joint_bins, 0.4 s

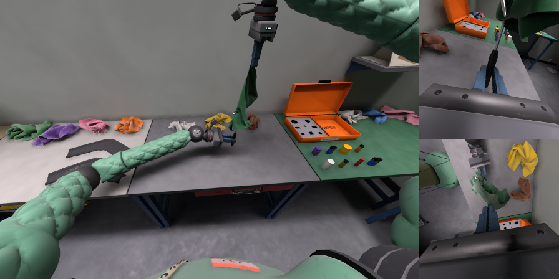R joints 109 49 -85 108 108 -104 -28, 701 -226 1282, 0 0 -100, 100 -1 0, 2. L joints 53 29 -73 105 103 -29 -47, 677 -186 909, -1 -97 -26, -100 1 0, 15. Torso joints 679. Base. Head -5 44. Camera 145 -9 1442, 71 -6 -70, -9 -100 0

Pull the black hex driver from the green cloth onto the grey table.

130 127 130 126 130 125 128 0 127 128 126 126 131 129 123 2 128 128 128 128 128 128
